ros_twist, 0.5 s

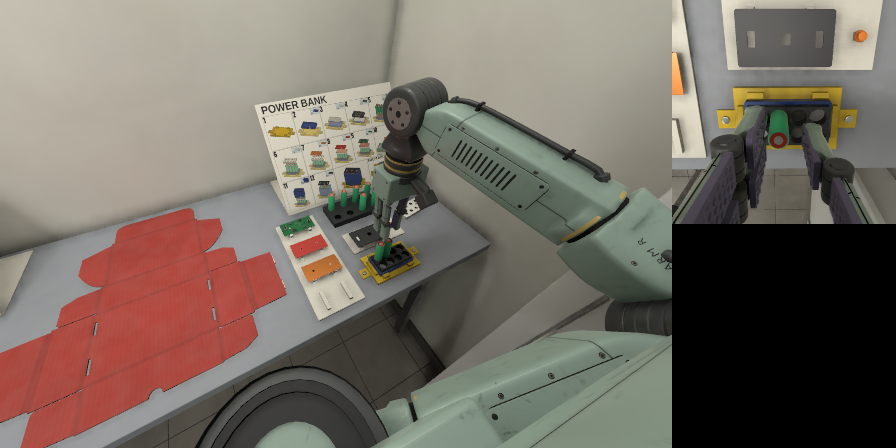R 523 -276 113, 1 -1 -100, 8 -100 1, 26. Base. Head -22 46. Camera 230 -30 489, 65 -26 -72, -38 -93 0

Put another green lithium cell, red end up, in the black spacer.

twist: {linear: {x: 0.208, y: -0.032, z: 0.001}, angular: {x: 0.01, y: 0.01, z: 0.01}}
gripper: {position: 0.026}
cmd_vel: {linear: {x: 0.000, y: 0.000}, angular: {z: 0.000}}
head: {pan: 0.00, tilt: 0.00}
